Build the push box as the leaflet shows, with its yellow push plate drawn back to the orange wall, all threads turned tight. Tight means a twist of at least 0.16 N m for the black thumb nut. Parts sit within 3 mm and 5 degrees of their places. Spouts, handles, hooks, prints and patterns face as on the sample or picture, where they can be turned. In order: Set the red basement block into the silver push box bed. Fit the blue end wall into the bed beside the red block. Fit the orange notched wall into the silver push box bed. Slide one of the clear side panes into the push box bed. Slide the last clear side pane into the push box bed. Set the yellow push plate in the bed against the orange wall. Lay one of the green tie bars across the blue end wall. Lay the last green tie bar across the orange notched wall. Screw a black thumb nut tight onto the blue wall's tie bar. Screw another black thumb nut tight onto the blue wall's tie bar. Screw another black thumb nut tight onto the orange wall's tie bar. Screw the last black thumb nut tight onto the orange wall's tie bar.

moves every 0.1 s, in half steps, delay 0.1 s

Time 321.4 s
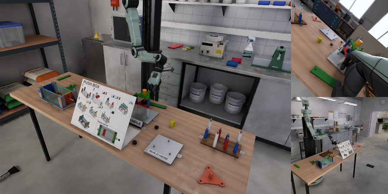C530 R525666544498600498459497409023t522527629i522586630m508552589r487549580e489612646

R504536494
R496520500
hold
hold
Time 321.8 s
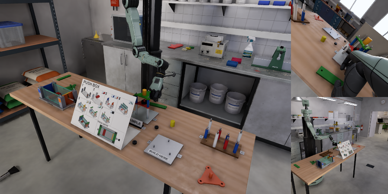C530 R527672542499600497459497409023t522527629i522586630m508552589r487549580e489612646

R500500500
hold
hold
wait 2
R500520498
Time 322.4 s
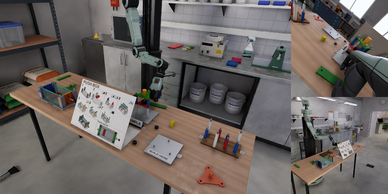C530 R527672542499600497459497409023t522527629i522586630m508552589r487549580e489612646

R500540496
R500548498
R500546498
R500536500
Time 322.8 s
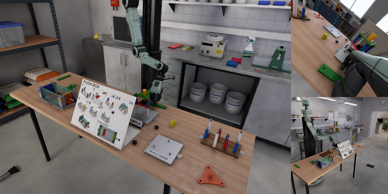C530 R527680542499600498459497409023t522527629i522586630m508552589r487549580e490612645

R500524500
hold
R500502500
hold
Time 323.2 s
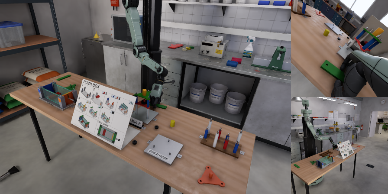C530 R527686542499600497459497409023t522527629i522586630m508552589r487549580e490611644

hold
Rt500503500i500497500
Rt500505500i501495500
hold
Ri501495500
Ri500495500
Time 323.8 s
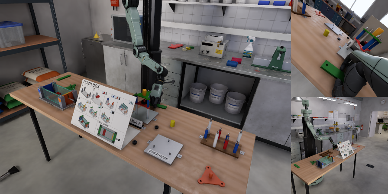C530 R527685542499600497459497409017t522531629i523581630m508552589r487549580e490611644

Rt500498500i499500500
Rt500500499i500499499r500500499
Rt501503498i501497498m500500497r500500496
Rt501505498i501494498m500500496
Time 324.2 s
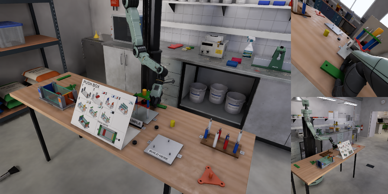C530 R527686542499600497459497409016t522531628i523579630m508552588r487549579e490611644

Rr500500496
Rt500506498i501493498m500500496r500500497
Rm500500496r500500497
Rt500506498m500500496r500500497
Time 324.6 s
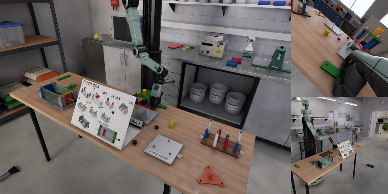C530 R527685542499600497459497409014t523532629i523579630m508553583r487549574e490611644

Rm500500496r500501497
Rm500500496r500501497
R500494500500500502500
R500480500m500501497r500501497
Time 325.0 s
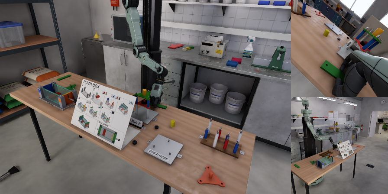C530 R527685542499600497459497409014t523533629i523579630m508553578r487550570e490611644

R496460504500502500500
R484440512500506500500
R462436524500512500500r499501499
R434452540500520500500
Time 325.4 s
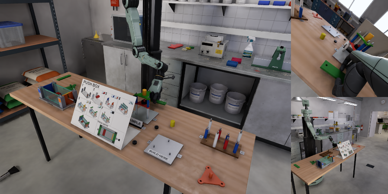C530 R523673544499600497455497411014t523533629i523579630m508554576r486551568e487613648

R414466548500524502500
R404474546502526502500
R400478540502528500500
R398480536500528500500
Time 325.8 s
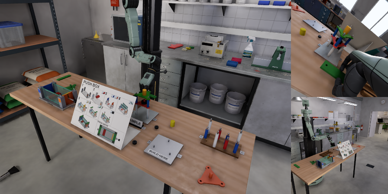C530 R503667554499600497438497421014t523533629i523579630m508554576r486552568e479617659

R398478536500528502500
R398478534500528502500
R396478532500528502500
R396480532500528502500
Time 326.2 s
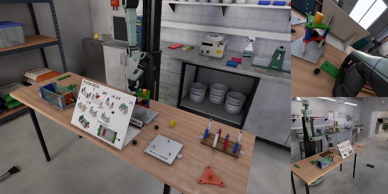C530 R483662561498600497425497434014t523533629i523579630m508554576r486552568e474618665

R396480532500528502500
R396480530500528502500
R396480528500528502500
R396478530500528502500
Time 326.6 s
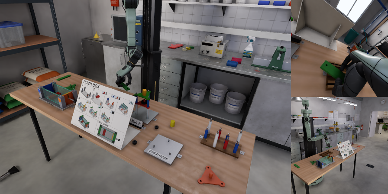C530 R460658568498600497413497451014t523533629i523579630m508554576r486552568e471618671

R396478530500528502500
R396480530500528502500
R398480528500526502500
R402480528500526502500
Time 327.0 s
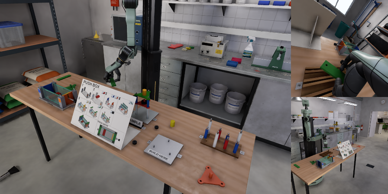C530 R435653575498600497404497472014t523533629i523579630m508554576r486552568e470618673

R418482522500522502500
R442488516500516502500
R466494510502510502500
R486498504
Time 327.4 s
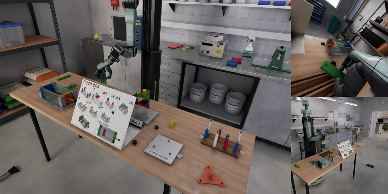C530 R422650579497600497401497483014t523533629i523579630m508554576r486552568e470618671

hold
R500498500500500502500
hold
R500500500 B504500502
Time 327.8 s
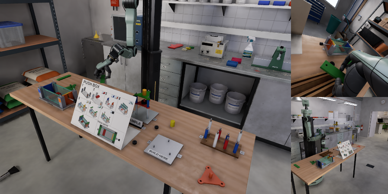C530 R421649579496600498401496484014t523533629i523579630m508554576r486552568e469618670

B514500510
B528500519
B539501524
B545501528
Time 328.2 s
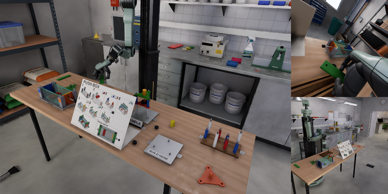C530 R418649571496600497402496478014t523533629i523579630m508554576r486552568e460618664

B545501528
B538500524
B527500517
B512500510
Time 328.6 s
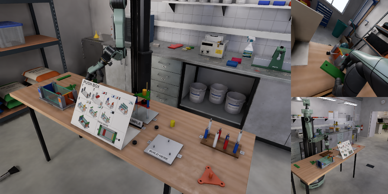C530 R410650558497600498404496472014t523533629i523579630m508554576r486552568e449618656

hold
hold
hold
hold
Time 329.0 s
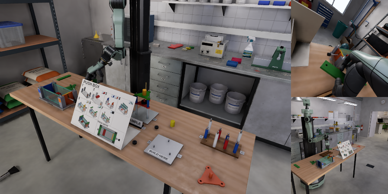C530 R411649558496600497404496471014t523533629i523579630m508554576r486552568e446618654

hold
hold
hold
hold
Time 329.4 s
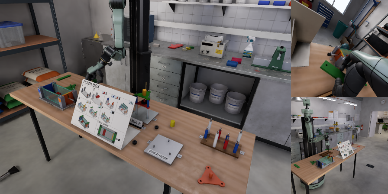C530 R411650557497600498404496471014t523533629i523579630m508554576r486552568e446618654

hold
R480500502500504500500
R458498504500510500500
R436494508500516500500
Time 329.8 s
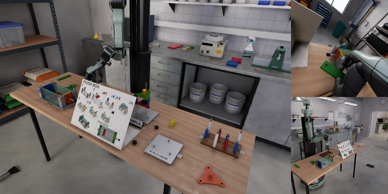C530 R407649558497600498403496474014t523533629i523579630m508554576r486552568e446618653

R418492512500520500500
R408494514500524500500
R402494514500526500500t499505498i501492497
R400492514502526502500
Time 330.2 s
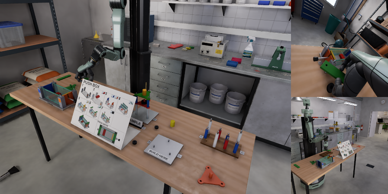C530 R387648561498600498400497491014t523533629i523579630m508554576r486552568e443617647

R400492514502524502500
R400492514500524502500
R400492514500526502500
R400492514500526502500
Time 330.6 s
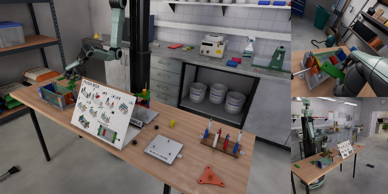C530 R365647564498600499401498510014t522533629i523579630m508554576r486552568e435615638

R400492514500526502500
R400492514502526502500
R400492514502524502500
R400492514500524502500
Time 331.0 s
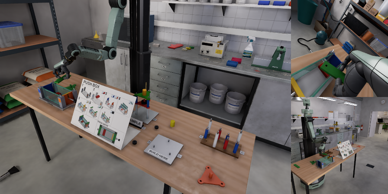C530 R343645567498600500404498529014t522533629i523579630m508554576r486552568e424611629

R402492514500526502500
R404496512500524502500
R410504510500522500500
R422518510500520500500
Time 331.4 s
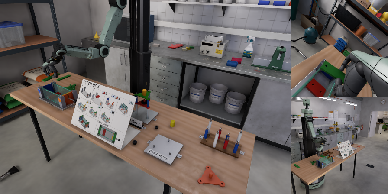C530 R321645570498600501411498546014t522533629i523579630m508554576r486552568e410603621

R438530508500516502500
R466536504
R490532502500502502500
R502518500
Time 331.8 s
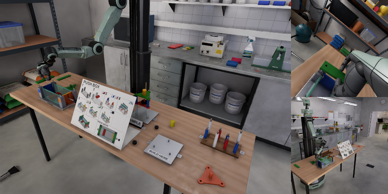C530 R313651572498600501415498553014t522533629i523579630m508554576r486552568e404599618

R502506498
hold
hold
hold
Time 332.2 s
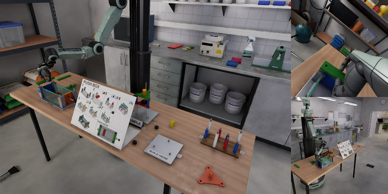C530 R313653571498600501415498553014t522533629i523579630m508554576r486552568e404599618

hold
hold
R502502500500502504500
R502504500500504508500
R502504500500502508500
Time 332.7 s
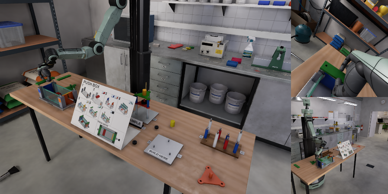C530 R313653571496600501415497553014t522533629i523579630m508554576r486552568e405600618

R502504500500502506500
R502506500500502504500
R500508500
R500508500
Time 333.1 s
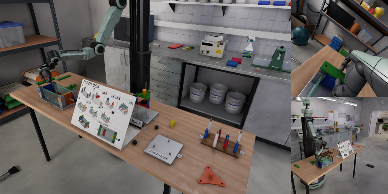C530 R313654571492600501417492555014t522533629i523579630m508554576r486552568e406601619

R500506500
R500506500
R500504500
hold
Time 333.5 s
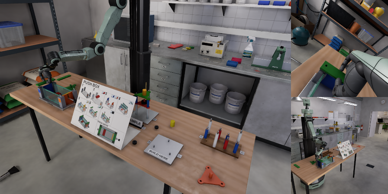C530 R313656571492600501417492555014t522533629i523579630m508554576r486552568e406601619

R500500500
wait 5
R500506502
R500514502
R500516500
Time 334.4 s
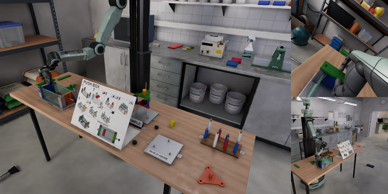C530 R313657571492600501417492555014t522533629i523579630m508554576r486552568e406601619

R500512500
R502510500
R502510500
R500506500
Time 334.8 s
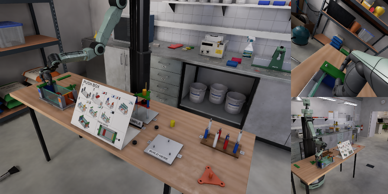C530 R313660571492600501417492555014t522533629i523579630m508554576r486552568e406601619

hold
hold
Rt500502499i500496499
R500500500t501500500i500499500
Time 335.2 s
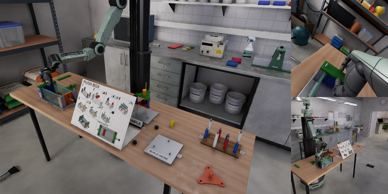C530 R313660571492600501417492555014t522533629i523579631m508554576r486552568e406601619

Rt500499500i500501500
R500498500
Rt500498500i500501500
Rt500498500i500501500
Rt500495500i499506500m500500501r500500501
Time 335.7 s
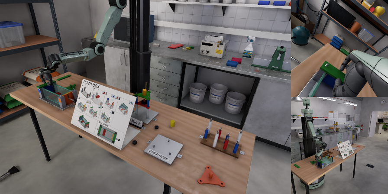C530 R313660571492600501417492555017t522531629i523581631m508554576r486552568e406601619

Rt500496500i499505499m500499506r500498505
Rm500498509r501497508
R500490500m500499509r501497508
R500474500m499500507r501499506
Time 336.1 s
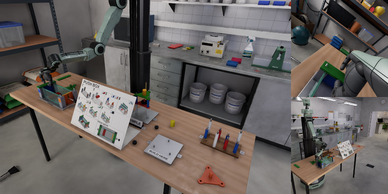C530 R313660571492600501417492555023t522527629i522585630m508552584r486549574e406601619

R498456512r500500504
R498444536500500498500
R496450562m500500501
R494474584500500498500r500500501
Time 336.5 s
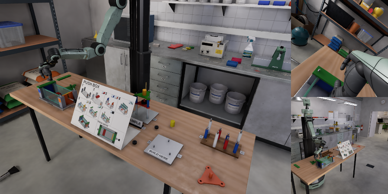C530 R312649579492600501417493555023t522527629i522586630m508552589r487548579e408603623

R492498600500500498500
R492510602500500498500
R492516600500500498500
R492520600502500498500
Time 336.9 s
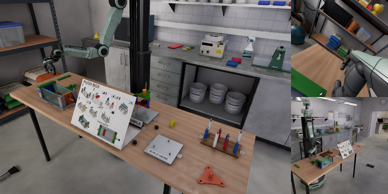C530 R311650601494600500416495555023t522527629i522586630m508552589r487548580e412609636

R492522600502500498500
R492520600
R494522598502500498500
R494522598
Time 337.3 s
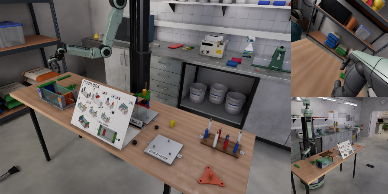C530 R309655623496600501416496554023t522527629i522586630m508552589r487548580e417613646

R492524598
R492524598500500498500
R492524594
R494528590502498500500
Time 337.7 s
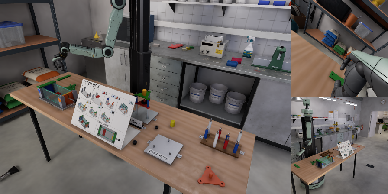C530 R308659642497600500416497554023t522527629i522586630m508552589r487548580e419614651

R496536578
R496544564502500500500
R498548544
R498544520
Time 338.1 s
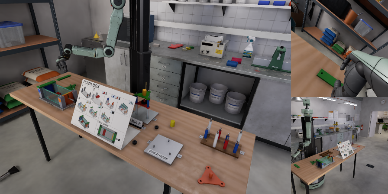C530 R307669660498600501415498553023t522527629i522586630m508552589r487548580e421615656

R500530504
R500512498
R502502498
hold
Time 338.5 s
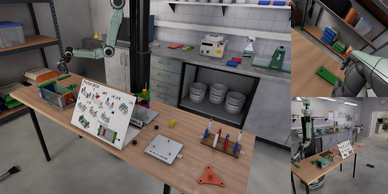C530 R307673660497600501415497553023t522527629i522586630m508552589r487548580e422615657

hold
hold
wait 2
R498518500
R498538500
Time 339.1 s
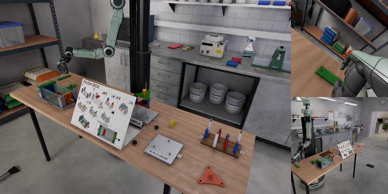C530 R307674660497600501415497553023t522527629i522586630m508552589r487548580e421615657

R500546500
R500544500
R500536500
R500524500
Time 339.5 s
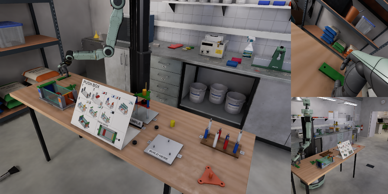C530 R306684660498600502415497553023t522527629i522586630m508552589r487548580e420615656

R500510500
R500502500
hold
hold
Rt500504500i500497500
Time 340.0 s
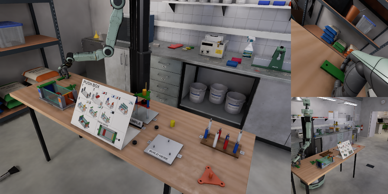C530 R306686660497600501415497553023t522527629i522586630m508552589r487548580e420615656

Rt500505500i500495500
hold
Rt500503500i500495501
Ri500495501
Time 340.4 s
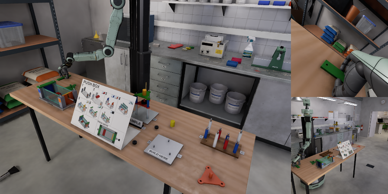C530 R306686660497600501415497553017t522531629i523581630m508552589r487548580e420615656

Rt500497500i500499500
Rt500500499i500498498m500500499r500500499
Rt501504498i501496497m500500496r500500496
Rt501506498
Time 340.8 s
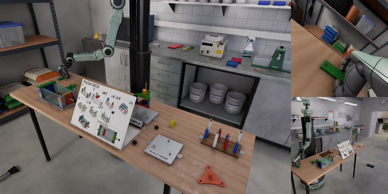C530 R306686660497600501415497553016t522530629i523579630m508552589r487548579e420615656

Rm500500496r500500496
Rt500506498i501493498m500500496r500500497
Rr500500497
Rm500500496r500500497
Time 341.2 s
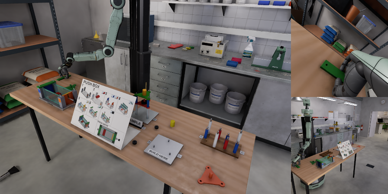C530 R306686660497600501415497553014t522532628i523579630m508552582r487548574e420615656

Rm500500496r500501497
hold
R500492500m500501497r500501497
R500480498
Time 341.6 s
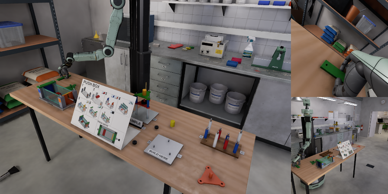C530 R306686660497600501415497553014t522533629i523579630m508552579r487549571e420615656

R502464494500498498500
R506446488500492498500m500501498r500502498
R512444476500482500500
R520456462500472500500
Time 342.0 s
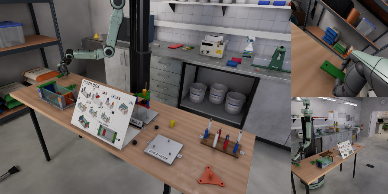C530 R308675657498600501412497547015t522533629i523579630m508554576r487551567e423615656

R524468452500464500500
R526478450500462498500
R524482450500464498500
R524484450498464498500
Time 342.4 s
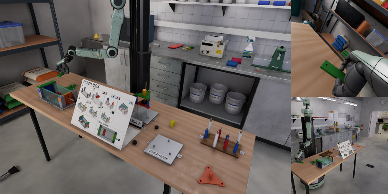C530 R313669646498600502402498521015t522533629i523579630m508554575r487552567e430617657

R524484450498464500500
R524486452498464500500
R524484450498462498500
R524484450498462498500
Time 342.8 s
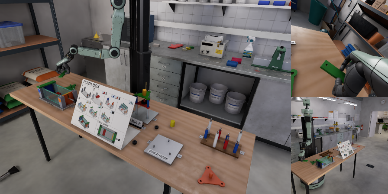C530 R319665635498600501400498492015t522533629i523579630m508554575r487552567e434617657

R524486450500464498500
R524486452500464500500
R526486452498464500500
R526486450498464498500
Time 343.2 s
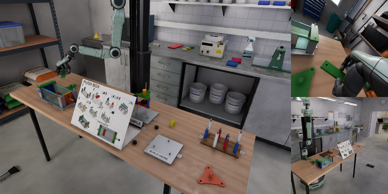C530 R324662624498600500406498465015t522533629i523579630m508554575r487552567e435618657

R524484450498462498500
R522484450498462498500
R522486450498464498500
R524486450500464498500
